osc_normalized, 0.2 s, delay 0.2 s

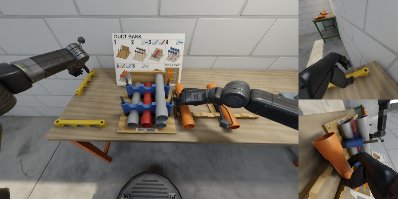R 502 -168 46, 58 3 -82, 0 100 3, 38, tips 15 18 124, 24 72 126, 6 72 126, -10 40 66, -21 39 60. L 723 433 78, 48 -2 -87, -2 -100 1, 30, tips 15 -24 124, 24 -69 126, 6 -69 126, -10 -40 66, -21 -39 60. Base. Head 1 39. Camera 169 1 448, 65 1 -76, 1 -100 0

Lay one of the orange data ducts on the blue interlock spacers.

[-0.001, -0.002, 0.204, -0.014, 0.006, 0.000, 0.57, 0.000, 0.000, 0.000, 0.001, -0.016, -0.009, 0.000, 0.000, 0.000, 0.000, 0.000, -0.015, 0.003, 0.000, -0.015, 0.000, 0.000, 0.000, 0.000, 0.000, 0.000, 0.38, 0.000, 0.000, 0.000, 0.000, 0.000, 0.000, 0.000, 0.000, 0.000, 0.000, 0.000, 0.000, 0.000, 0.000, 0.000, 0.000, 0.000, 0.000, 0.000, 0.000]
